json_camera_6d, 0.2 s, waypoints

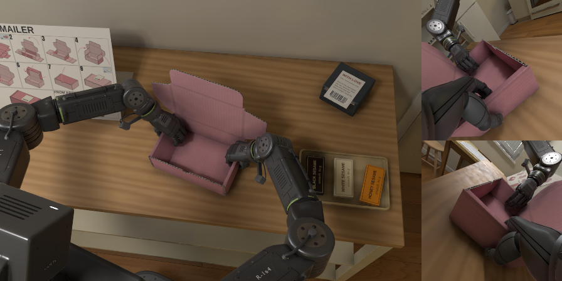R 79 75 1222, 7 45 89, -91 -33 24, 4, tips 11 32 103, 16 49 104, 3 49 104, -10 49 102, -23 49 92. L -125 -2 1257, 1 44 90, -91 -37 19, 30, tips 13 -19 104, 17 -61 105, 3 -63 105, -11 -62 102, -23 -62 92. Base. Camera 1140, -6 -45 -89
{"right": {"position": [0.079, 0.075, 1.222], "rotation": [-0.404, 0.828, -0.388, -0.913, -0.333, 0.237], "gripper": 0.004, "thumb": [0.011, 0.032, 0.103], "index": [0.016, 0.049, 0.104], "middle": [0.003, 0.049, 0.104], "ring": [-0.010, 0.049, 0.102], "little": [-0.023, 0.049, 0.092]}, "left": {"position": [-0.125, -0.002, 1.257], "rotation": [-0.414, 0.820, -0.395, -0.910, -0.368, 0.189], "gripper": 0.030, "thumb": [0.013, -0.019, 0.104], "index": [0.017, -0.061, 0.105], "middle": [0.003, -0.063, 0.105], "ring": [-0.011, -0.062, 0.102], "little": [-0.023, -0.062, 0.092]}, "base": [0.000, 0.000, 0.000]}

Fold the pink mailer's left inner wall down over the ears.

{"right": {"position": [0.080, 0.078, 1.228], "rotation": [-0.405, 0.826, -0.393, -0.912, -0.334, 0.239], "gripper": 0.000, "thumb": [0.011, 0.053, 0.094], "index": [0.016, 0.038, 0.100], "middle": [0.003, 0.045, 0.103], "ring": [-0.010, 0.046, 0.101], "little": [-0.022, 0.048, 0.091]}, "left": {"position": [-0.127, -0.003, 1.260], "rotation": [-0.412, 0.820, -0.397, -0.911, -0.367, 0.189], "gripper": 0.018, "thumb": [0.013, -0.028, 0.103], "index": [0.017, -0.056, 0.105], "middle": [0.003, -0.059, 0.105], "ring": [-0.011, -0.061, 0.102], "little": [-0.023, -0.059, 0.092]}, "base": [0.000, 0.000, 0.000]}
